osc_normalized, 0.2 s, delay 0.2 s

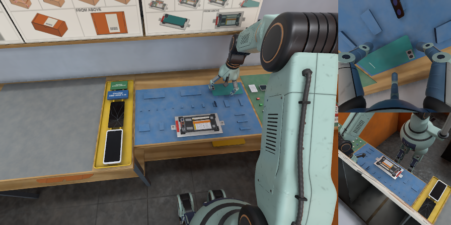R 560 -130 860, 2 0 -100, 85 53 2, 104, tips 0 -60 147, 52 30 147, -52 30 146. Base. Camera 42 203 1488, 53 -6 -85, -10 -99 0

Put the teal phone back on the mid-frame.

[0.016, -0.003, -0.047, 0.006, 0.007, -0.022, -0.47, 0.000, 0.000, 0.000, 0.000, 0.000, 0.000, 0.000, 0.000, 0.000, 0.000, 0.000, 0.000]
